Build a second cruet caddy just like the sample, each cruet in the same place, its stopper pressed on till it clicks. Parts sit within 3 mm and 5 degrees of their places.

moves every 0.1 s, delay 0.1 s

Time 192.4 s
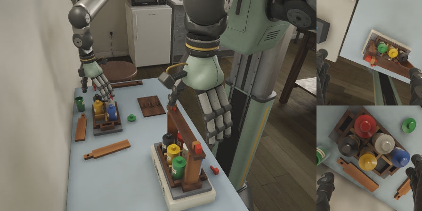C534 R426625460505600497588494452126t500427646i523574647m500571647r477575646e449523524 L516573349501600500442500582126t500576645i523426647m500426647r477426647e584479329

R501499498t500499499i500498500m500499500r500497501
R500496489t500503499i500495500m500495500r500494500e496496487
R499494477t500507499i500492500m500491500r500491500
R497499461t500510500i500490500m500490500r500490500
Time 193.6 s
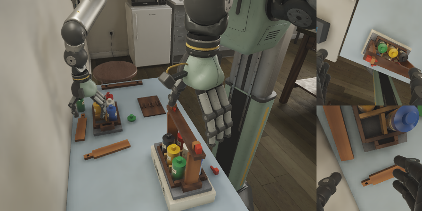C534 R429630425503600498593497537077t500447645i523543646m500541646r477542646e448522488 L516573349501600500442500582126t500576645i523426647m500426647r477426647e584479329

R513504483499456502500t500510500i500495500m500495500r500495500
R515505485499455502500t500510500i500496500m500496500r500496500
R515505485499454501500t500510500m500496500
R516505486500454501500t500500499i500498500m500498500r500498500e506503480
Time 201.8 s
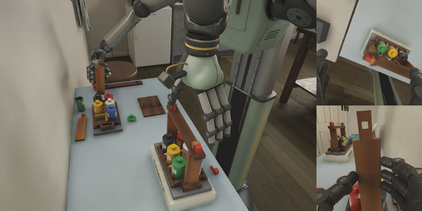C534 R426624487526500403403498474034t500473644i523526646m500525646r477525646e476561558 L516573350501600500442500582126t500576645i523426647m500426647r477426647e584479329

R501514499
R502507499
hold
hold
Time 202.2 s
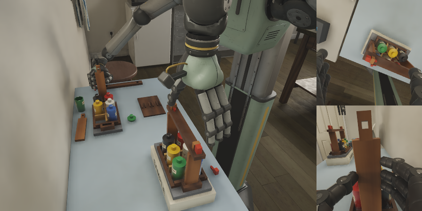C534 R426627487526500403403500474034t500473644i523526646m500525646r477525646e476565555 L516573350501600500442500582126t500576645i523426647m500426647r477426647e584479329

hold
hold
R502499498
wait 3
R501500500
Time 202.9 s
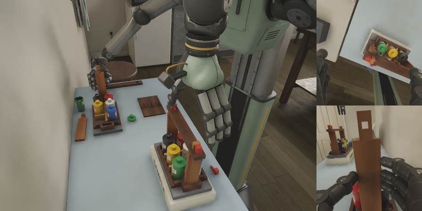C534 R426627486526500403403499474034t500473644i523526646m500525646r477525646e476565555 L516573350501600500442500582126t500576645i523426647m500426647r477426647e584479329

R501502501500501500500
R501503502499502500500
R501504502499502501500
R501504502500502501500
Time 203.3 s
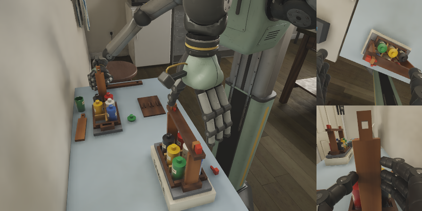C534 R426628487524499403403499476034t500473644i523526646m500525646r477525646e477567555 L516573350501600500442500582126t500576645i523426647m500426647r477426647e584479329

R501504501
R501504501t500521493i500487496m500487496r500486496
R501504500
R501505499
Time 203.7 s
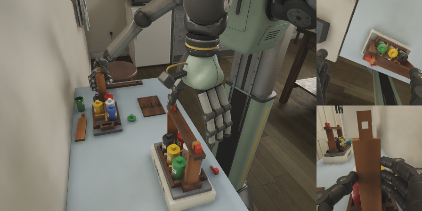C534 R425631487523499403403499477034t500473644i523525646m500525646r477525646e477568553 L516573350501600500442500582126t500576645i523426647m500426647r477426647e584479329

R502505499
R502504500
R502504500
R501504499
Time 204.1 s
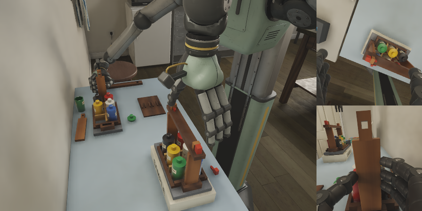C534 R426634487523499403403499478034t500473644i523525646m500525646r477525646e477570551 L516573350501600500442500582126t500576645i523426647m500426647r477426647e584479329

R501504499
R501505500
R502505500
R502503499
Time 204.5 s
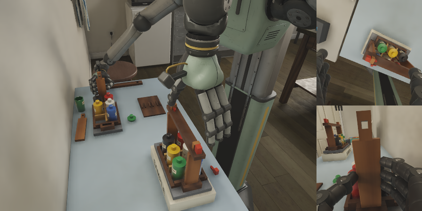C534 R425636487523499403403499477034t500473644i523525646m500525646r477525646e476572549 L516573350501600500442500582126t500576645i523426647m500426647r477426647e584479329

R502501500
hold
hold
R502500500t500519494i500488497m500489497r500488497
R502499500t500509498i500495499m500495499r500495499
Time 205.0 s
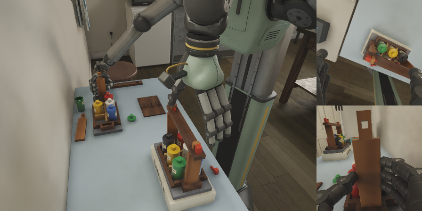C534 R425636487523499403403498477035t500473644i523525646m500525646r477525646e476572549 L516573350501600500442500582126t500576645i523426647m500426647r477426647e584479329

Rt500499500i500501500m500501500r500500501
Rr500501500
Ri500501500
Rt500499500m500501500r500501500
Rt500498500i500502500m500502500r500502500
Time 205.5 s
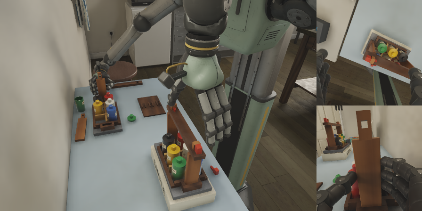C534 R426636487523499403403499477039t500471645i523527647m500527646r477527647e477572549 L516573350501600500442500582126t500576645i523426647m500426647r477426647e584479329

Rt500497500i500503500m500503500r500503500
R501498502t500499500i500501500m500501500r500501500
R498493510t500496500i500504500m500504500r500504500
R496488518t500496500i500505500m500505500r500505500
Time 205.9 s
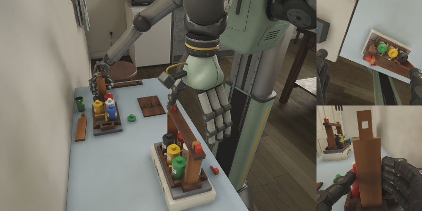C534 R425635489523499403403499477043t500469645i523529647m500529646r477529647e477572549 L516573350501600500442500582126t500576645i523426647m500426647r477426647e584479329

R498486514t500496500
R501487505t500497500
R502491500
hold
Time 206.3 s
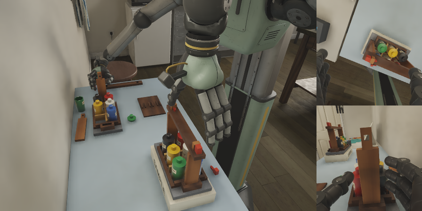C534 R424630493522499403403499478051t500465645i523534647m500534646r477533647e477568553 L516573350501600500442500582126t500576645i523426647m500426647r477426647e584479329

R501499499
hold
Ri500501500r500501500
Rt500494502i500510501m500506502r500510501
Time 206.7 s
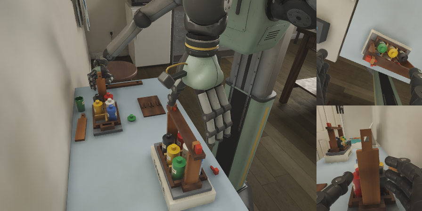C534 R424630492523499403403499477051t500465645i523534647m500534646r477534647e477568553 L516573350501600500442500582126t500576645i523426647m500426647r477426647e584479329

Rt500482504i500529501m500519503r500530501
Rt500471503i500552493m500530502r500553492
Rt500468499i500554484m500529499r500551486
Ri500539482m500523497
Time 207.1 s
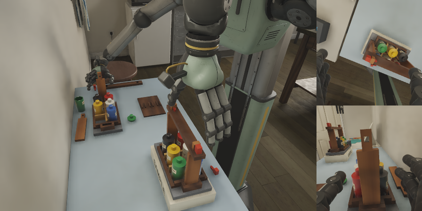C534 R424630493523499403403499477111t500436648i523588639m500565649r477587640e477568553 L516573350501600500442500582126t500576645i523426647m500426647r477426647e584479329

Ri500519488r500516490
Rt500491498i500509493r500510492
Rr500508494
R501497499500500501500t500501499m500499500
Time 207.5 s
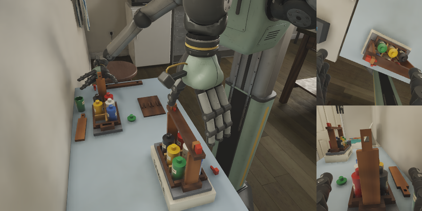C534 R424630493523499403403499478126t500426646i523601630m500573647r477600631e477568553 L516573350501600500442500582126t500576645i523426647m500426647r477426647e584479329

R502487498503500505500m500495499
R503475496507500511500t500504499m500492499
R506469489512500519500t500503499m500496499
R510470481515499526500t500503500m500496500
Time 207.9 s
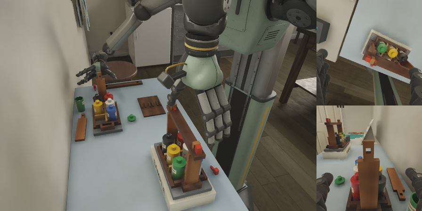C534 R425621488521516404405481476118t500431645i523602629m500566646r477602629e477554563 L516573350501600500442501582126t500576645i523426647m500426647r477426647e584479329

R514477476518497530500t500503500
R517487473520495530500t500501501m500495501
R517493471521492530500t500508502i500497503m500485502r500498502
R517497472522489528500t500501500i500501500m500500499r500500499
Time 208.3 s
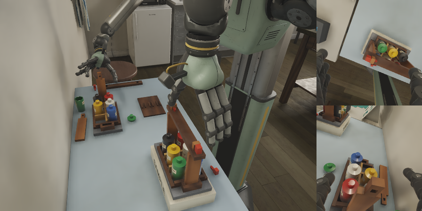C534 R431617478515546413420453462109t500433646i523602630m500560647r477602630e478533571 L516573349501600500442501581126t500576645i523426647m500426647r477426647e584479329

R514499472522487527500t500504500i500500501m500496500r500500499
R511500470522485527500t500499499i500501499m500507499r500502498
R506501469523484525500t500499499r500502498e481511481
R502501468523483523500e472516470
